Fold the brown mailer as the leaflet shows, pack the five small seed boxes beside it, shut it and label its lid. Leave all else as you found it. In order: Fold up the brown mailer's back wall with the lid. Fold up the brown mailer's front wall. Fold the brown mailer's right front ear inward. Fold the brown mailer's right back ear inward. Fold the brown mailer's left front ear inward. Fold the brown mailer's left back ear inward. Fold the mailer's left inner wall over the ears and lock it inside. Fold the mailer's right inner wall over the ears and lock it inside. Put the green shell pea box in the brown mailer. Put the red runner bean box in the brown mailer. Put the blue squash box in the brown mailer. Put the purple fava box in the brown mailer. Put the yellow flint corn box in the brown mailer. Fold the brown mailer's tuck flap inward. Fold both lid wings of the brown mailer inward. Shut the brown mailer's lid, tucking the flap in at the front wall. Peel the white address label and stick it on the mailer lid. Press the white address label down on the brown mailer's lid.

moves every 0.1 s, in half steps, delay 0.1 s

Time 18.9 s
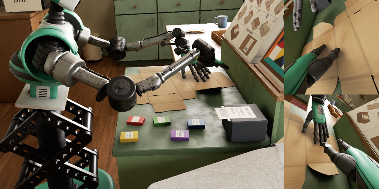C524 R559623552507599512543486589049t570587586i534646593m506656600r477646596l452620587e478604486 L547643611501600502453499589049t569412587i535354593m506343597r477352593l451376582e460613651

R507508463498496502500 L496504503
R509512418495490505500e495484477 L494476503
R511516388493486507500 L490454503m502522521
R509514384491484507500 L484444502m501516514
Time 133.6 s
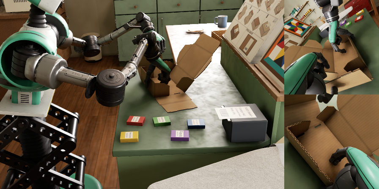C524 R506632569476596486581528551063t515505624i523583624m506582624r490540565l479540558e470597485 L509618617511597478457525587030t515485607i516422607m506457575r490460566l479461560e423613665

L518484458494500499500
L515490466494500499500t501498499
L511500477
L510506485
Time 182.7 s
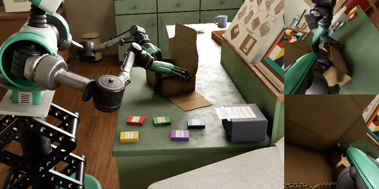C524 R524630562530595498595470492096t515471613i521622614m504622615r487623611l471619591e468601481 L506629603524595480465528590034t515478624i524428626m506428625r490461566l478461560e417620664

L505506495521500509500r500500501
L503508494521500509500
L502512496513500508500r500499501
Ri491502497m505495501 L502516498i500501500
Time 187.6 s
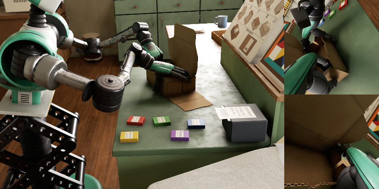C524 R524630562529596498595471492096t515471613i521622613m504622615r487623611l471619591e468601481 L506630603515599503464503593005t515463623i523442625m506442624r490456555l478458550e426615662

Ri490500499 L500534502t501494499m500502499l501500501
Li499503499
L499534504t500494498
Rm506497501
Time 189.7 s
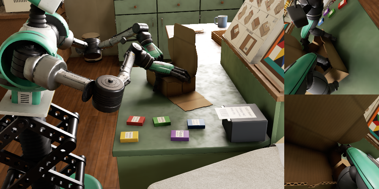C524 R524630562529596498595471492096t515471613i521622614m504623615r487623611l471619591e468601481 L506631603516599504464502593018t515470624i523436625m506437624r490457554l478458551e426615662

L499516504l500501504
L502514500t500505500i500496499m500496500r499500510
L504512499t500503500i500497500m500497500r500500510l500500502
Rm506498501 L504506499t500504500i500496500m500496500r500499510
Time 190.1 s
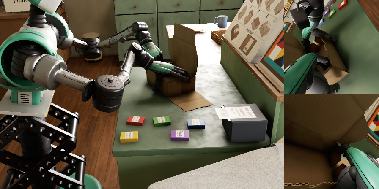C524 R523630562529596498595471492096t515471613i521622614m504622615r487623611l471619591e468601482 L505630604516599503464503593029t515475624i523431625m506431625r489460562l478460557e425615663

L502502498r500498511
L502500498t500504500i500496500m500496500l501500501
Ri492500499 L502498498
L502498498r500500504
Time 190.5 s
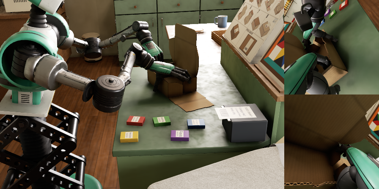C524 R524630562529596497595471491096t515471613i519623613m504623615r487623611l471619591e468601481 L506629603514599503463502593037t515479624i524427625m506427625r490459571l478460559e426614662

Ri493500499 Lr500501502l500501501
Lr500500498
Ri494500499 Lr500500497
Lr500500496
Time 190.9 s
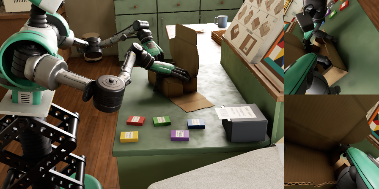C524 R524630562529596497595471491096t515471613i519623613m505623615r487623611l471619591e468601481 L506628603513599503464502593041t515481624i524425625m506425625r490459573l479461560e427614662

Rm505497501 Lr500501496
Ri495499500 Lt500498500i500503500m500503500r500500495
Rm504498501 L506498499t500495500m500502500l500500499
L512496500498500500500t500498500r500500498l501500500
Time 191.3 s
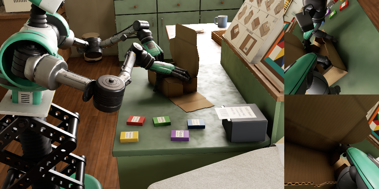C524 R524630562529596497595471491096t515471613i520623613m505623615r487623611l471619591e468601481 L506629603513599503464502593038t515480624i524427625m506427625r490460567l479461560e427614662

Ri496499500 L516496500t500499500
L516496500t500494499i500504499m500504499r500500498l500500499
L516496500498500500500t500499500i500503500m500502500r501500500l500499500
L516496500t500496500i500504500m500504500
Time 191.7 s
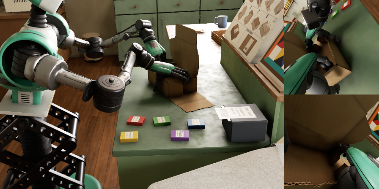C524 R524631562529596497595471491096t515471613i520623613m505623615r487623611l471619591e468601482 L509628603513599502464503593031t515475624i524430625m506429625r490460565l479461559e429613661

Ri497499501m503498501 Lt500501500i500499500m500499500r500500501l500500501
Lt501492498i500503499m500504499r499500499l500500499
Lt500499500i500502500m500502500r499500500l500501500
Lt500498501i500503501m500504501
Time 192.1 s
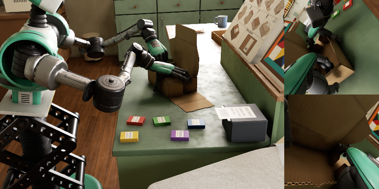C524 R524630562529596497595471491096t515471613i520623614m505623615r487623611l471619591e468601482 L511627603514599502464504593024t516471623i524432625m506432624r490460566l479461559e430613660

Ri498499500 Lt499500501i500503501m500503501l500500501
Lt500497500i500505500m500504500
Rm502498501 Lt500496500i500506500m500505500
Lt500496500i500506500m500505500
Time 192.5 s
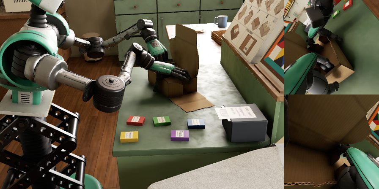C524 R524631562529596497595471491096t515471613i520622613m505623615r487623611l471619591e468601482 L511627603514599502464504593019t515470624i524437626m506436625r490460566l478461560e430613660

Ri498499500 Lt500497500i500506500m500505500
Lt500496500i500501499m500505500
Rm501499500 Lt500496500m500501500
Lt500496500m500499499
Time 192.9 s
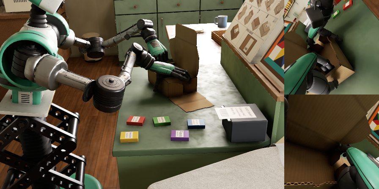C524 R524631562529596497595471491096t515471613i520622613m505622615r487623611l471619591e468601482 L511627603514599502464504593010t515466624i524441626m506441626r490460566l478461560e430613660

Ri499499500 Lt499496500m500499499
Lt499496500
Ri499499501 Lt500497499i500502500m500502500
Rm501499501 Lt501490496i499506498m500506498r500500498l501500498
Lt502482493i498510497m499510496r500500497
Lt502481492i498510496m499510495l501500497
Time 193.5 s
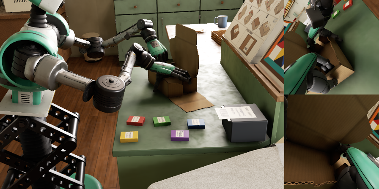C524 R524631562528596497596472491096t515471613i520622614m505623614r487623611l471619591e468601482 L511627603514599502464503593006t515462624i524441625m506441625r490460566l478461559e430613660

Rm500498501 Lt502481492r500500497
Ri500499500 Lr500500497l501499497
Lr500500497
Ri501500500 Lr500500497l500500498
R498500502i500501500 L500500500500502500500r500499497l500500498
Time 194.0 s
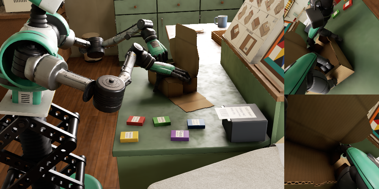C524 R524631562528596497596472491096t515471613i520621614m504622615r487623611l471619591e468601482 L511627603514599502464503593004t515461624i523442625m506442625r490460561l479460555e430613660

R492500501500504500500i500501500 L498500502500504500500
R486500502500506500500m500499500 L495498505500506500500r500499498l500499498
R479500503500510500500 L491498509500508500500
R473498507500512502500 L491500511500512500500
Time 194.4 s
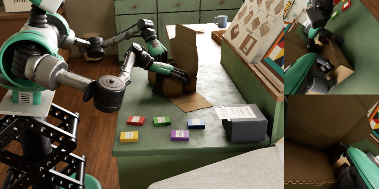C524 R523631562528596497595472489096t515471613i521622614m504622615r487623611l471619591e468601482 L510627604514599501466504594004t515461624i523441625m506442625r490459558l478460553e430613660

R471498506500512502500m501500500 L489500511500514500500r500499499l500499499
R471500508500512500500 L489500511500514500500
R471500506500514500500 L489500509500514500500
R471500506498514500500m500501500 L491500509500512500500r500499499
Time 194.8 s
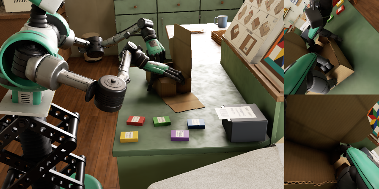C524 R517631563527596495594473480096t515471613i521622614m504622615r487623611l471619591e468603486 L508627606514599500475504597004t515461624i523441625m506442625r490458557l478458551e429613661

R471500506498512500500e505500523 L491500509500512500500
R475500507500512500500 L491500509500512500500
R479498505500510500500 L491498507500510500500
R483500504500508502500 L493498505500508500500
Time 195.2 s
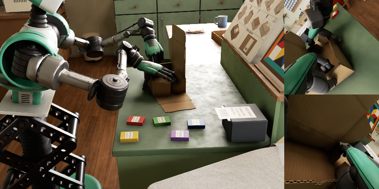C524 R511631564527596492592472471096t515471613i521622614m504623615r487623611l471619591e469603490 L506627608514599498484504599004t515461624i523441625m506442625r490457556l478458551e428613662

R487500504
R492500501500502500500 L498500502
L498500500502502500500
Rm501499500
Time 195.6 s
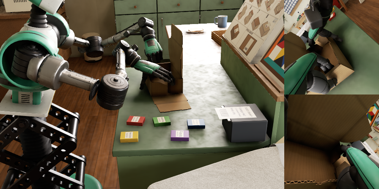C524 R509631565526596491591473468096t515471613i521622614m504623615r487623611l471619591e469604493 L505627608514599498487504599004t515461624i523441625m506442625r490457556l478458551e428613662

L500498500500500500500
hold
L500500500t501490496i499505498m500505498
Lt500501500i500501500m500501500
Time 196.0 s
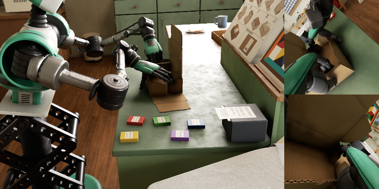C524 R508631565526596491591472468096t515471613i521622614m504623614r487623611l471619591e469604493 L505627608514599498488504599004t515461624i523441625m506442625r490457556l478458551e428612662

Li500499500m500499500
Lt500501500i500498500m500498500
Lt500501500i500497500m500498500
Lt500502500i500497500m500497500
Lt500507500i500496500m500495500r500500503l501502502
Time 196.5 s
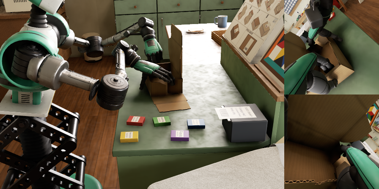C524 R508631565526596491591472468096t515471613i521622614m504623614r487623611l471619591e469604493 L505627608514599498488504599009t515464624i523439625m506439625r490457556l478458551e428613662

Ri500500499 Li500498500m500497500r500501504l501502503
Lr500503504l500502505
Rm500499501 Lr500502505l500501504
L500498498t500504500i500497500m500497500r500501505
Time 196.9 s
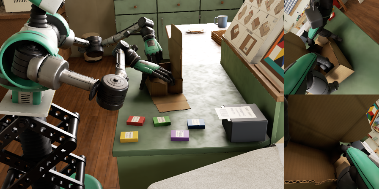C524 R508631565526596491591472468096t515471613i521622613m504623614r487623611l471619591e469604493 L505627608514599498488504599019t515470624i523436625m506436625r490459560l479461554e428613662

Ri500500501 L501498496502500500500r500499503l501500502
L501498492504498501500t500505500i500495500m500495500r500500502
L503496490r500500502l500500502
L503496490502498500500t500505500i500495500m500495500
